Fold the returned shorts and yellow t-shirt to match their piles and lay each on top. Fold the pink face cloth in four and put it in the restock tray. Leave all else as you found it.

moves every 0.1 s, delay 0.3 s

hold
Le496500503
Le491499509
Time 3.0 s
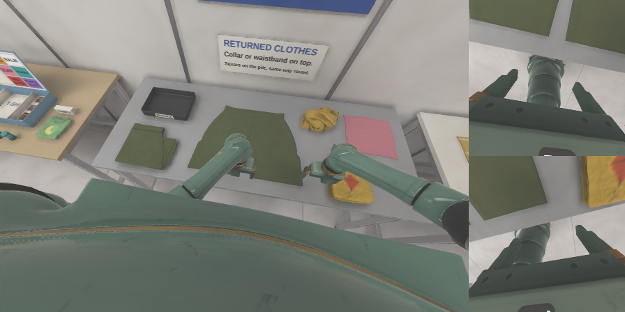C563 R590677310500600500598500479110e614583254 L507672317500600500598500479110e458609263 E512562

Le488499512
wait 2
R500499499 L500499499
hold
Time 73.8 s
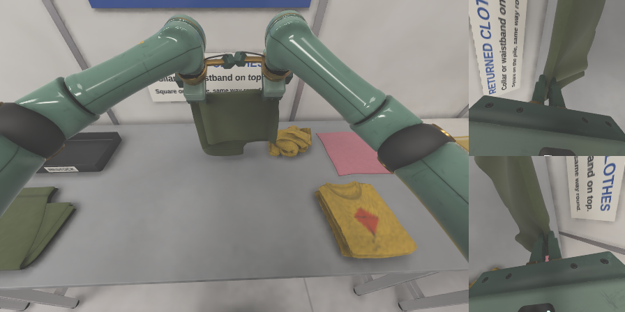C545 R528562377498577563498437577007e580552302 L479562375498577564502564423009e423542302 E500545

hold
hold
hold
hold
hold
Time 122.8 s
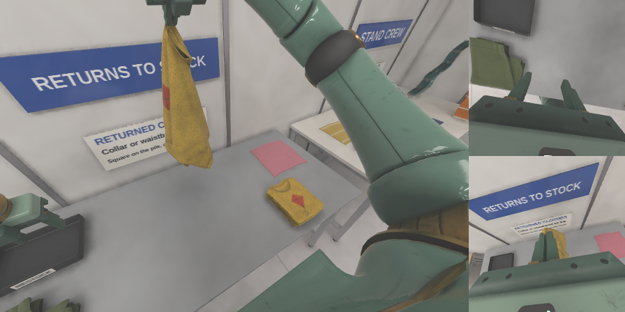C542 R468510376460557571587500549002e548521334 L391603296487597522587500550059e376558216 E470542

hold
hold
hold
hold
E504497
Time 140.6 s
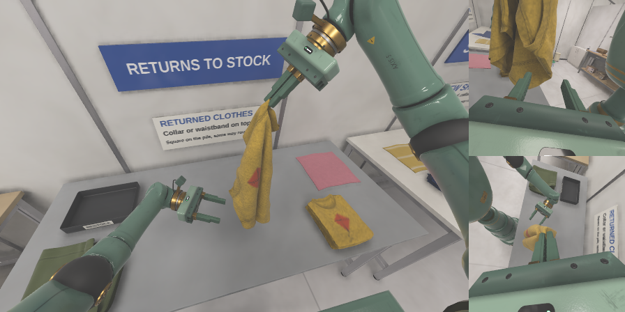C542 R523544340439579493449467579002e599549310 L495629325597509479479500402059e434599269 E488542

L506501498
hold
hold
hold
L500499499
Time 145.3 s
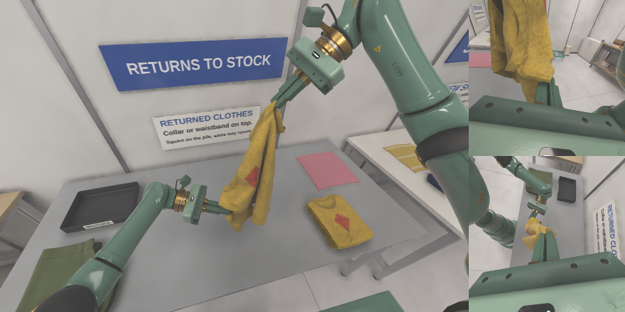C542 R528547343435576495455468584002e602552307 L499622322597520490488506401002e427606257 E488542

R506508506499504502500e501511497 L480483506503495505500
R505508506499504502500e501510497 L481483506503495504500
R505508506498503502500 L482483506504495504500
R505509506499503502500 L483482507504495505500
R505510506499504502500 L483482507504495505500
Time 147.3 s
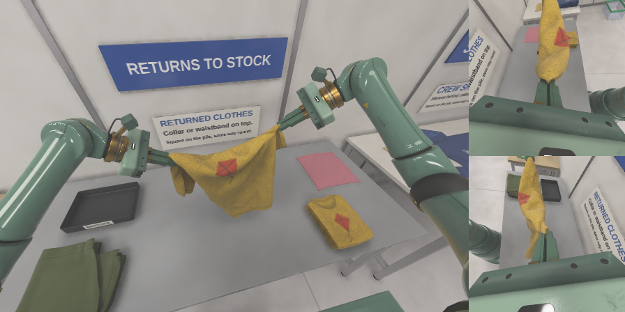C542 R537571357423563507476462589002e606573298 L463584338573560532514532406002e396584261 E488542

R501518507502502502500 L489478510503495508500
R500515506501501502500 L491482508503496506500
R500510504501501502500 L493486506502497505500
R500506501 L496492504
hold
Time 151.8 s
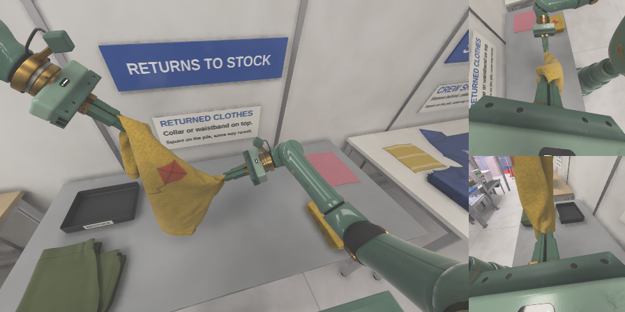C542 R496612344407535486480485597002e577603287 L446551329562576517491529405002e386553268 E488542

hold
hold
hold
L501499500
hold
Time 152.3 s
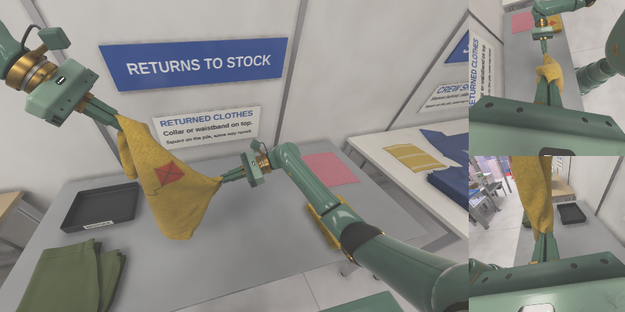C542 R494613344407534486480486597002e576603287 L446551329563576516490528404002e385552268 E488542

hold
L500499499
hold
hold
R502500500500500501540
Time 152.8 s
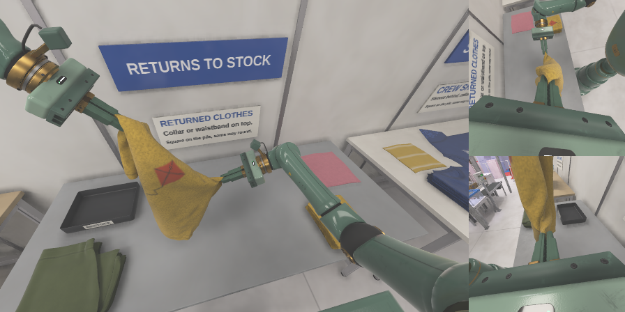C542 R494613344407534486480486597002e576603287 L446551329563576515490528404002e386552268 E488542

R505502500500500501540
R508503499498499501540
R510504498497498502500
R510505497497497502500
R510505497497496502500
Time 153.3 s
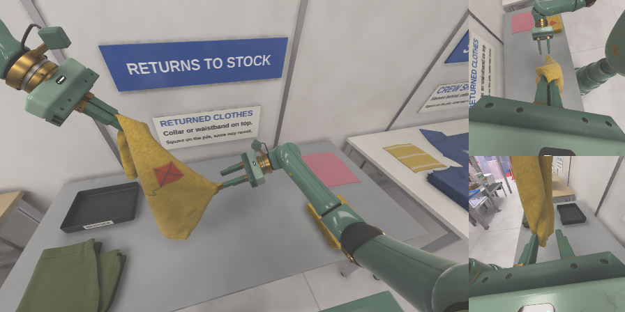C542 R495613344407534486480486597043e576603286 L446551329563576516490528404002e386552268 E488542

R511505497497496503500
R511505497497497503500
R511505496496497502500
R510505495496496502500
R510506495497496502500
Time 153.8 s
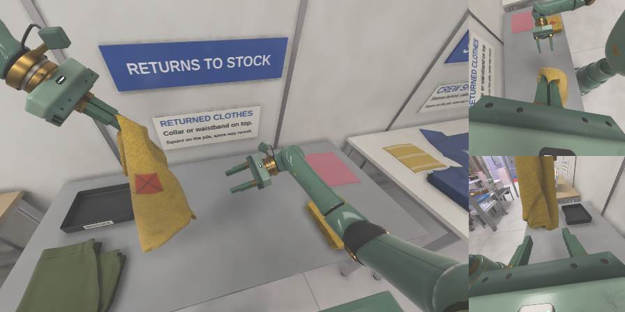C542 R500616343407529479475490596060e578602287 L446551329563576516490528404002e386552268 E488542

R510506495497497503500
R510506495496497503500
R510506494496496502500
R509506494497496502500
R509507494497497502500
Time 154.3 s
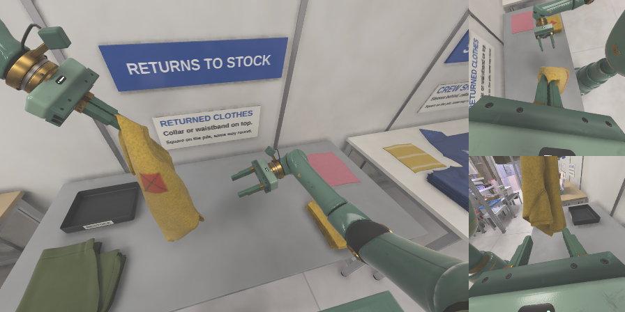C542 R506619340407523472470495595060e580602287 L446551329563576516490528404002e386552268 E488542

R507506495497497502500
R505504496
hold
R501501498500499500500
hold
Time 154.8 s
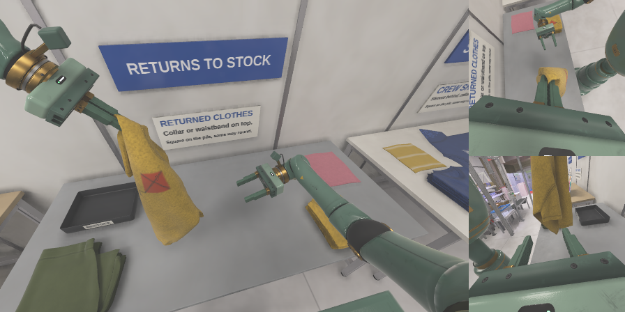C542 R510623338408517465464499593060e580601288 L446551329563576516490528404002e386552268 E488542

hold
hold
E511500
E534500
E563500
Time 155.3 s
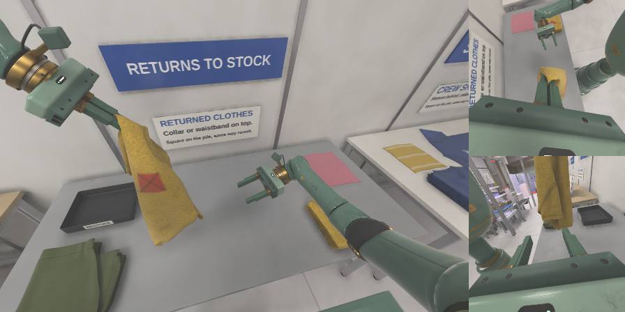C542 R511623337408517464463500593060e580601288 L446551329563576516490528404002e386552268 E488542

E581500
E577500
E553500
hold
hold
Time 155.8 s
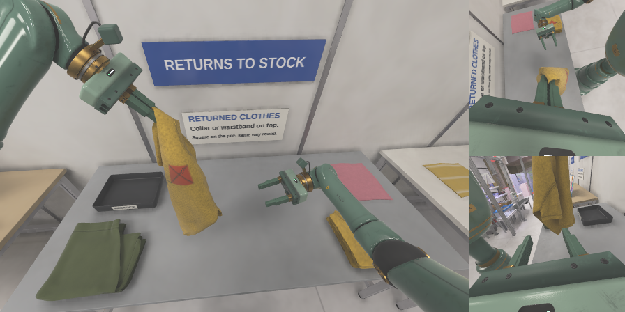C542 R533623333403517483482500598060e590601272 L468551338565576503471528408002e396552290 E499542

hold
hold
hold
hold
hold
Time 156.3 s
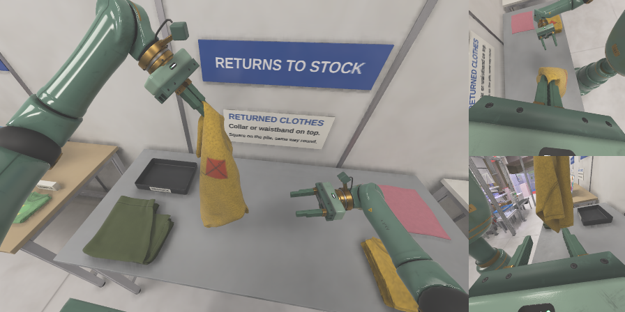C542 R552623326401517501501500600060e597601255 L489551343564576491455528415002e409552309 E510542

hold
hold
hold
hold
hold
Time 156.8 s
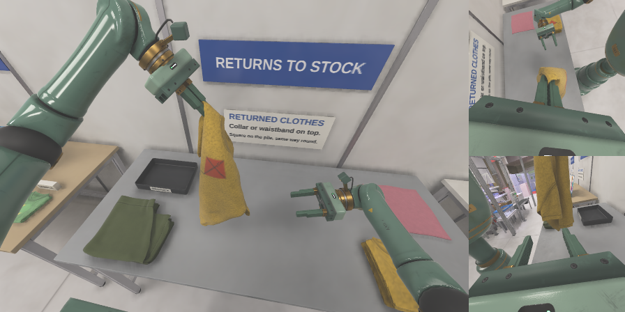C542 R552623326401517501501500600060e597601255 L489551343564576491455528415002e410552309 E510542

hold
hold
hold
hold
hold
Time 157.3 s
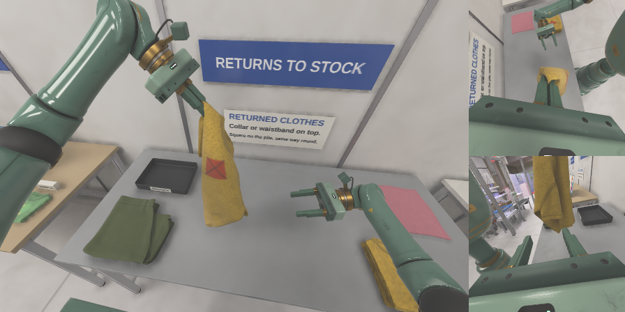C542 R552623326401517501501500600060e597601255 L489551343564576491455528415002e410552309 E510542

hold
hold
hold
hold
hold
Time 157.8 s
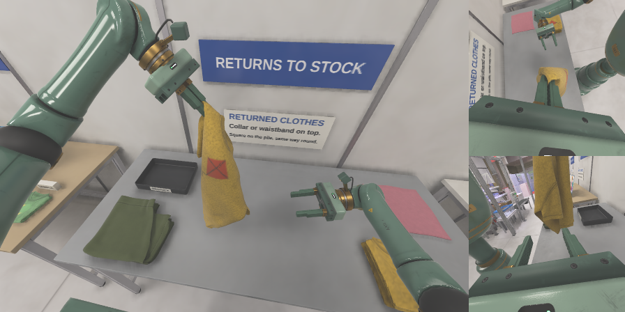C542 R552623326401517501501500600060e597601255 L489551343564576491455528415002e410552309 E510542

hold
hold
hold
hold
hold
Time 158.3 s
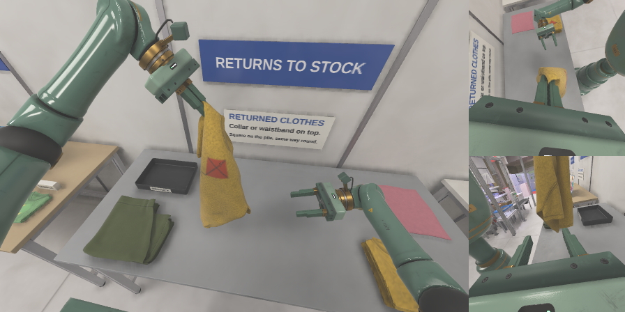C542 R552623326401517501501500600060e597601255 L489551343564576491455528415002e410552309 E510542

hold
hold
hold
hold
hold
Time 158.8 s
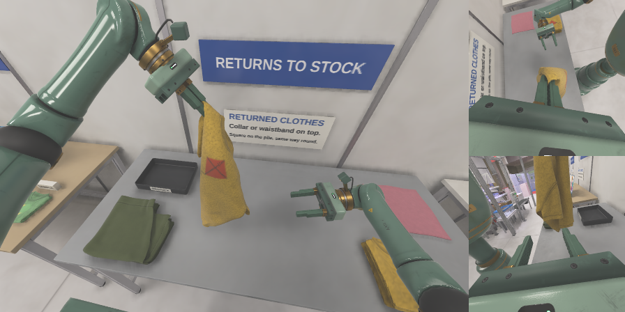C542 R552623326401517501501500600060e597601255 L489551343564576491455528415002e410552309 E510542

hold
hold
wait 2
R499499499 L500500499501501501500
L500500499503503501500
R498498499 L500500498505505501500
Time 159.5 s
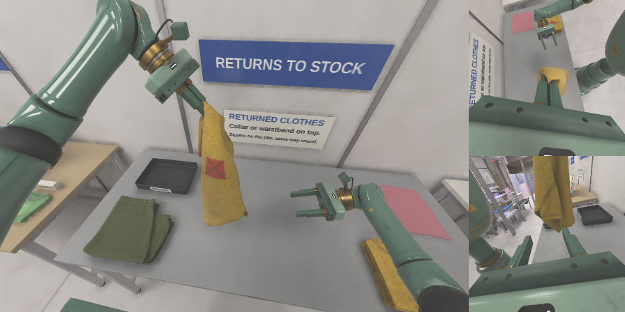C542 R552623326401517501501500600060e597601255 L489551343564576491455528415002e410552309 E510542

R497498499 L500500497506506502500
R496498499 L499500497507506502500
R496497499 L499500497507506502500
R496497499 L499501497507507502500
R496497498 L500500497507507502500
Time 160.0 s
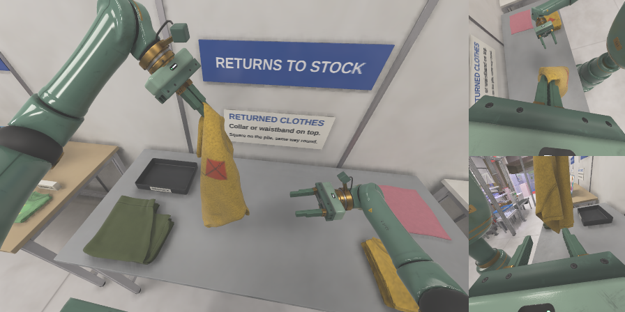C542 R551623326401517501501500600060e597601255 L489551342562578492449532420002e410552309 E510542

R496498498 L500500498507507502500
R496498499 L500500498507507502500
R496498499 L499500497507507502500
R496497499 L499500497508506502500
R496497499 L499501498508506502500
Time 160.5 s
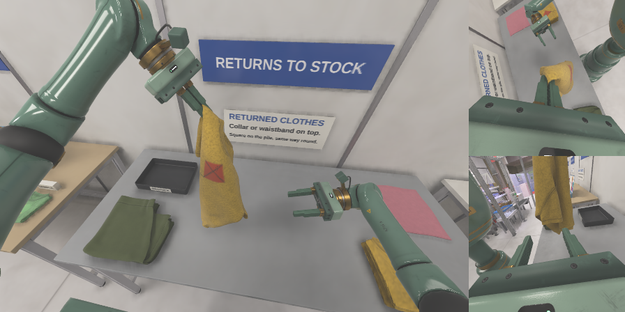C542 R549622325401517501501500600060e597602254 L488551341558582495438540432002e411552310 E510542

R496498498 L500501498507507502500
R496498498499500500500 L500500497507507502500
R496498499 L500500497507507502500e503504501
R496497499 L499500498507506502500
R496498499 L499500498507507502500
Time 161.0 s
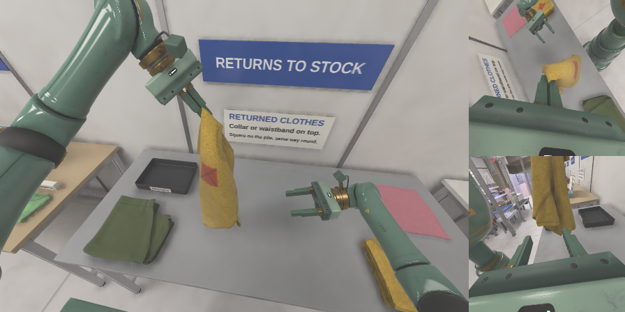C542 R547621325401517501501500600060e597603253 L488552340555584499430545445002e411552310 E510542

R496497499 L500500498507507502500
R496497499 L500500497507507502500
R496498499 L500500497507506502500
R496498498 L499500497507506502500
R496498498 L500501498507507502500
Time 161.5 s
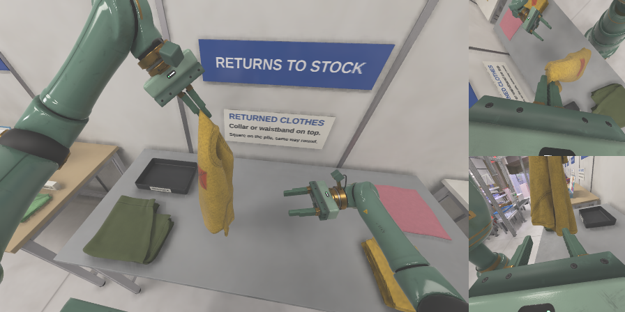C542 R545619325401517501501501600060e596603253 L488552339552585504422549460002e412553310 E510542

R497497499 L500500498507507502500
R497498499 L500500498507507502500
R496498499 L500500498507506502500
R497498499 L500500498505505502500
R498498499 L499499498504504501500
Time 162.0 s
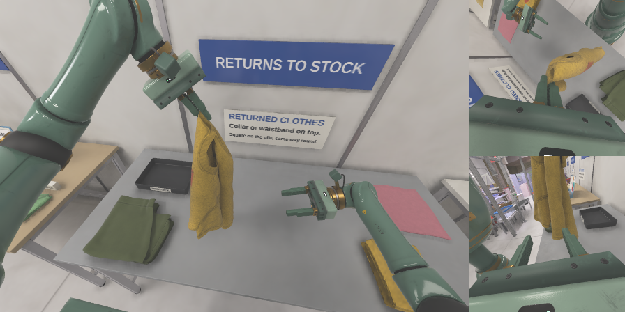C542 R543618324401517501501501600060e596604252 L488552338549586509417550476002e413554310 E510542

R499499499
L500500499
hold
hold
hold
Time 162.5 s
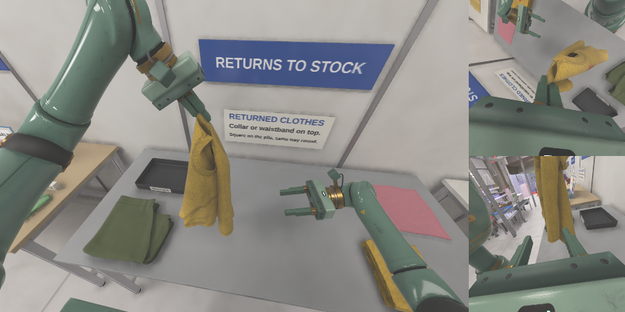C542 R541618324401517501501501600060e595604252 L488553338548587512414550487002e413555310 E510542

hold
hold
hold
hold
hold
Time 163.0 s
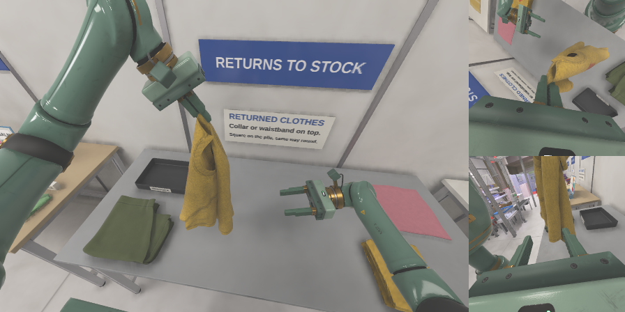C542 R541618324401517501501501600060e595604252 L488553338548587512414550487002e413555310 E510542

hold
hold
hold
hold
hold
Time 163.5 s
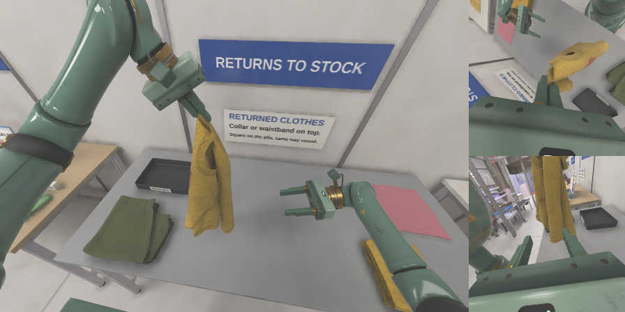C542 R541618324401517501501501600060e595604252 L488553338548587512414550487002e413555310 E510542

hold
hold
hold
hold
hold
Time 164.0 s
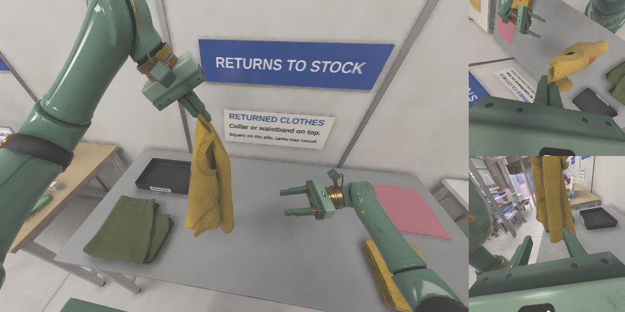C542 R541618324401517501501501600060e595604252 L488553338548587512414550487002e413555310 E510542

hold
hold
hold
hold
hold
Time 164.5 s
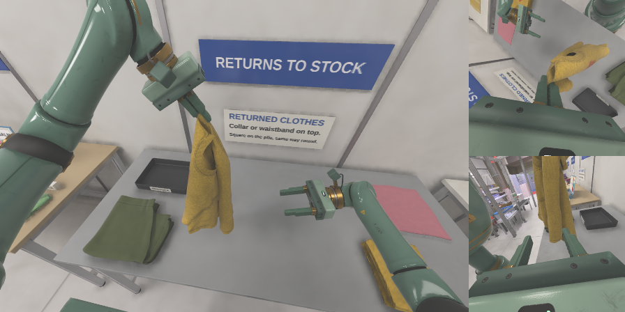C542 R541618324401517501501501600060e595604252 L488553338548587512414550487002e413555310 E510542

hold
hold
hold
hold
Re504497500
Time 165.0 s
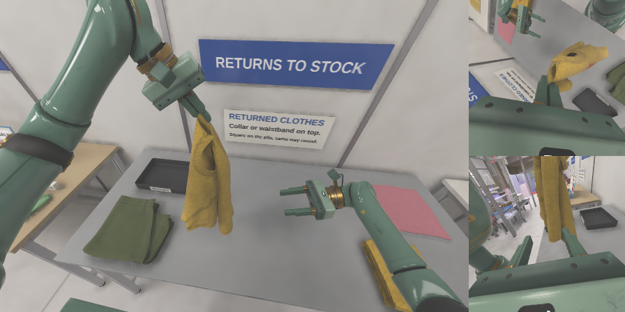C542 R541618324401517501501501600060e595604252 L488553338548587512414550487002e413555310 E510542

Re512492501
Re518488502
Re520486502
Re519486503
R499499498500501500525e516489500
R495498495500503500500e510497493
R490496492500505500500
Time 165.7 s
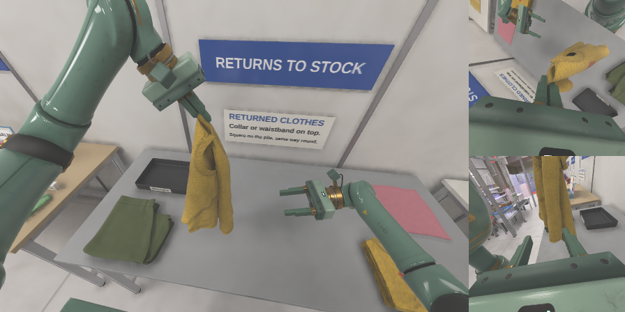C542 R541618324401517501501500600060e603598253 L488553338548587512414550487002e413555310 E510542

R485495489501507501500
R482494488501509501500
R480493488501510501500
R480492489500510501500
R480493489500510502500
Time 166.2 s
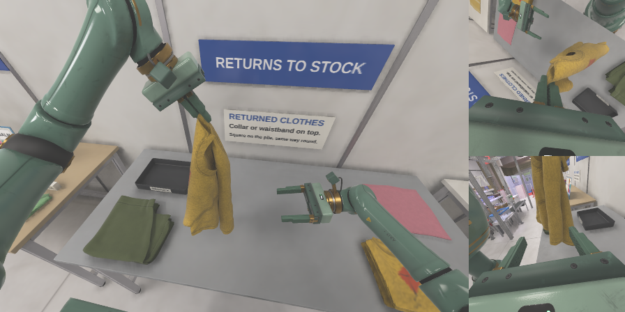C542 R537617322402517507507500600085e607599248 L488553338548587512414550487002e413555310 E510542

R480493490501510502500
R479494491501509502500
R479494491501509501500
R479495491500510501500
R479495492500510501500
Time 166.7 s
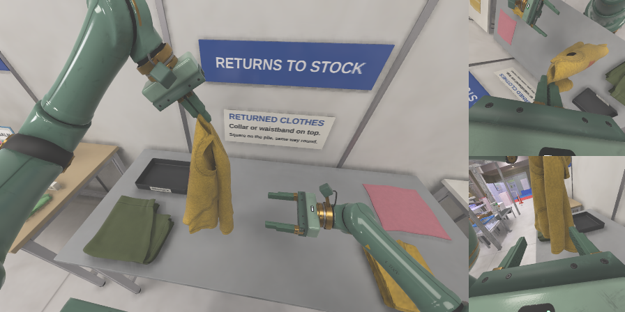C542 R527613316404515525525500597085e606604235 L488553338548587512414550487002e413555310 E510542

R479496493501509501500
R479496494501509501500
R479496495501510502500
R479496496501510502500
R478497496501510501500
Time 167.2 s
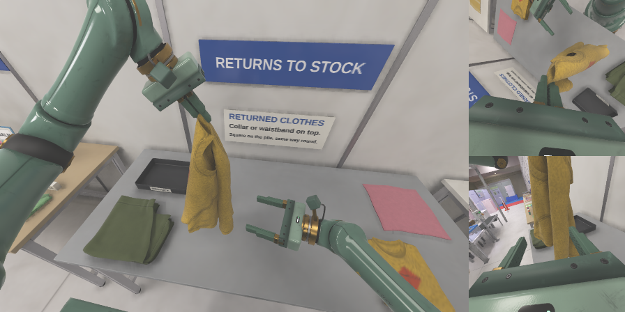C542 R515611312410512542543499590085e602608227 L488553338548587512414550487002e413555310 E510542

R479498496500509501500
R479498497500509501500
R479499498501509501500
R479499499501509500500
R479499500500508500500
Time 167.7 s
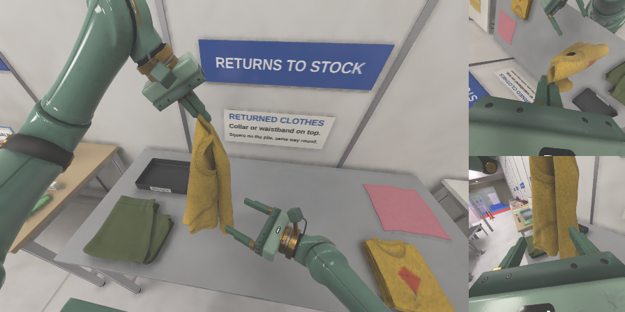C542 R504609310419509557558500582085e587616219 L488553338548587512414550487002e413555310 E510542

R479499500500507500500
R480500501500506500500
R484500501500505500500
R490499500e484500496
R496499499e495500499
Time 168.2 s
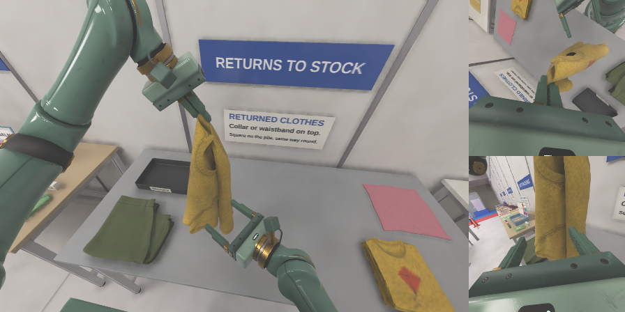C542 R494609310427508568568499573085e569619211 L488553338548587512414550487002e413555310 E510542

Re499500500
hold
R500500500
hold
hold
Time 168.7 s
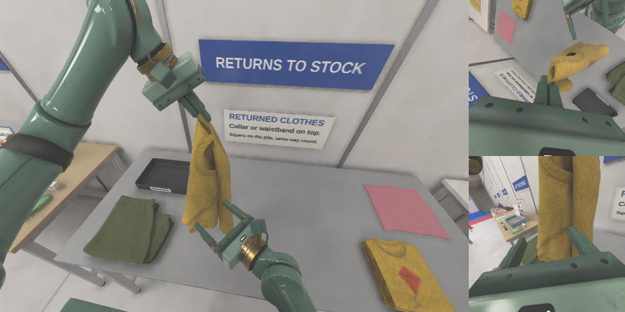C542 R489609310430509571571499570085e560619209 L488553338548587512414550487002e413555310 E510542

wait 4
Re506500503
R500500499e511501506
R499500499500501500515e512501507
R497500501e503500505
R493499502500501500500e493500501
R490499503500501500500
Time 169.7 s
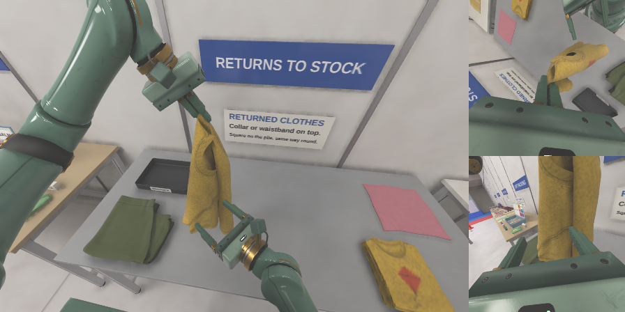C542 R489609311430509571571499570085e563619210 L488553338548587512414550487002e413555310 E510542

R489499504499502500500
R490499505499502500500 L500499500
R493500506500502500500
R496500506500502500500
R499500506500502500500e496500504
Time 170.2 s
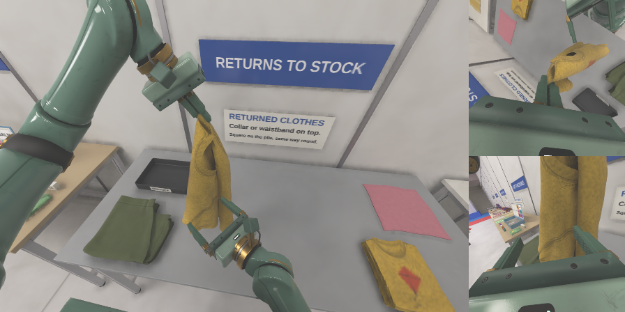C542 R485609312432509572573500569100e559619211 L488553338548587512414550487002e413555310 E510542

R502500507e502501508
R503500509e506501511
R504499511e506501512
R504499511e507500513
R504500509500498500500e512501516
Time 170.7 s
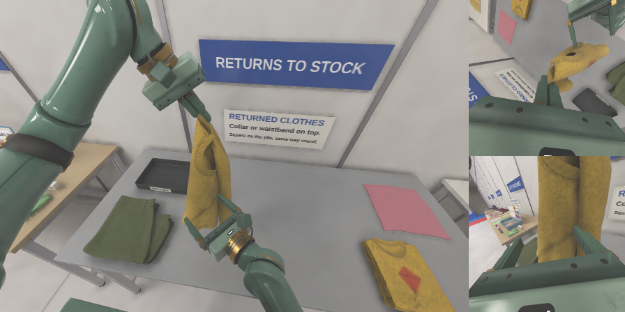C542 R483609315434509575575500566100e556619213 L488553338548587512414550487002e413555310 E510542

R504500508500495500500e519500520
R505500507500493500500e525499524
R506500507500493500500e529497527
R506501506500493500500e531495527
R506500506500493500500e529493526
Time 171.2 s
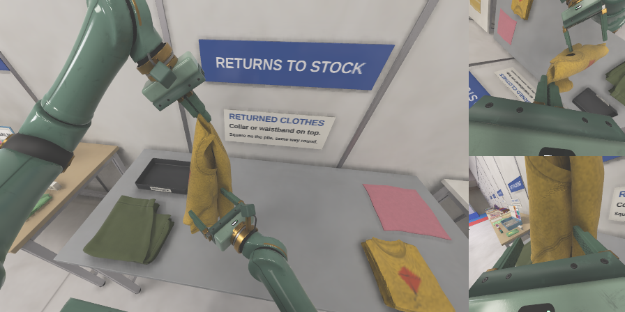C542 R486609321431509572572500570100e564619224 L488553338548587512414550487002e413555310 E510542

R505500505500494500500
R504500503500496500500
R502500501500498499500
hold
hold
